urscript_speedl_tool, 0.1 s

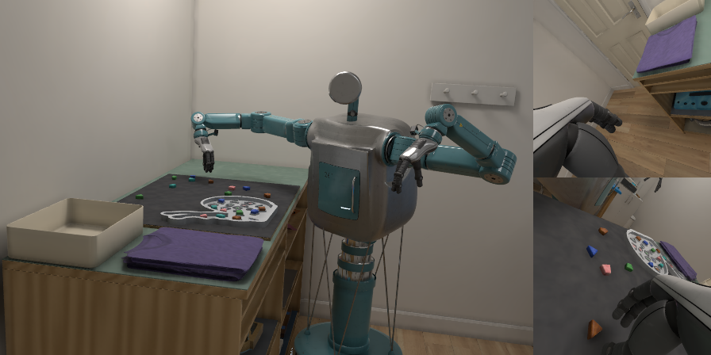R -236 480 2389, 0 100 0, 38 0 -93, 31, tips 15 24 124, 24 70 125, 7 70 125. L 420 326 1534, 0 100 0, 74 0 67, 96, tips 15 12 123, 21 -106 124, 4 -106 125. Base. Camera 1406, 1 21 98, 100 -5 0

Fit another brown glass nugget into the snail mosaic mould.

speedl(in_tool([0.042, 0.040, 0.100, -0.01, -0.01, 0.10]), a=5) # right
rq_move(172) # right
set_thumb([0.000, 0.000, 0.000]) # right
set_index([0.000, 0.000, 0.000]) # right
set_middle([0.000, 0.000, 0.000]) # right
speedl(in_tool([0.000, 0.000, 0.000, 0.00, 0.00, 0.00]), a=5) # left
rq_move(0) # left
set_thumb([0.000, 0.000, 0.000]) # left
set_index([0.000, 0.000, 0.000]) # left
set_middle([0.000, 0.000, 0.000]) # left
set_base([0.000, 0.000, 0.00])
